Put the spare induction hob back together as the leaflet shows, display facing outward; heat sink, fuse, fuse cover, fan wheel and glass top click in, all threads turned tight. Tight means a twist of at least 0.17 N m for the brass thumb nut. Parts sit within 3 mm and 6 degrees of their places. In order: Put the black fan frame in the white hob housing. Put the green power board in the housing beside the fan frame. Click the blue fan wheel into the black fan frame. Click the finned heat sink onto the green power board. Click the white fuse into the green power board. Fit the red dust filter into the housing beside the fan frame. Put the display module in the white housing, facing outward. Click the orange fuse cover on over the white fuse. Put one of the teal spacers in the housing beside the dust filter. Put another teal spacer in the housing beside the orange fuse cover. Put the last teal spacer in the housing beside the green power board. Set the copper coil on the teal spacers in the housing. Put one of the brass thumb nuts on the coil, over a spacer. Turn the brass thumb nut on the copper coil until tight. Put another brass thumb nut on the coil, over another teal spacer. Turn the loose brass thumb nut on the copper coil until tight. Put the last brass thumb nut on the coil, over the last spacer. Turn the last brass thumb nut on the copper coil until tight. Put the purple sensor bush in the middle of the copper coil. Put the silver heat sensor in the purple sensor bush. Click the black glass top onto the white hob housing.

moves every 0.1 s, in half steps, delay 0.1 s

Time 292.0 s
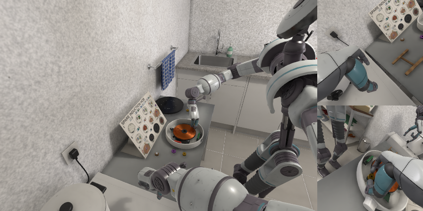C535 R557720497498600500501500400015t523533634i526583636m509554592e651647574 L482689355500600501577500436050t521490653i521394655m508446593e574584265

R503502496501394497500t500499500
R503500496503406496500t501501499
R499498498503442496500t501502499
hold
hold
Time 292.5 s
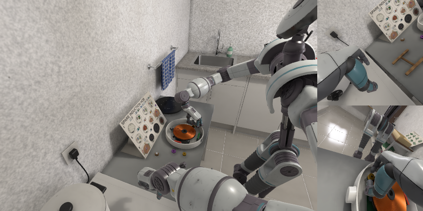C535 R558720496498600498571500430016t524532634i526583636m509554592e629649567 L482689355500600501577500436050t521490653i521394655m508446593e574584265

hold
hold
R500500500500506500500i500499500
R500500500500512500500t500503500i500495500
R500500500500510500500t500504500i500495500
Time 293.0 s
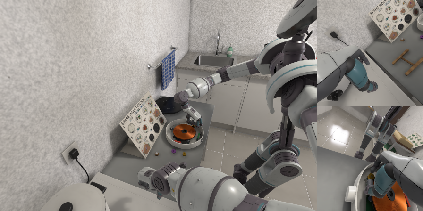C535 R557720496499600499573500431014t524534634i526583636m509554592e629649567 L482689355500600501577500436050t521490653i521394655m508446593e574584265

Ri501494500
Rt500498499i501494499
R502500499500508500500t500499499i500499499
R500500500500546500500t500502498i500498498m500500499e539496517
R496500502500586500500t501506498i501497498m500499496
